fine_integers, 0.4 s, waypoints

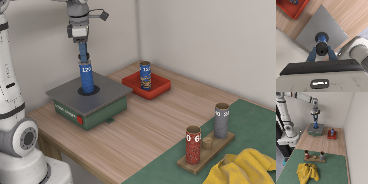R 443 -2 230, -1 0 -100, -86 -50 1, 37. Camera -553 -755 773, 76 42 -50, 45 -89 -6
44328,-211,23028,27220,-15666,-140,3711

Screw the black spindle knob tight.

44326,-103,23011,25644,-18082,-75,2648
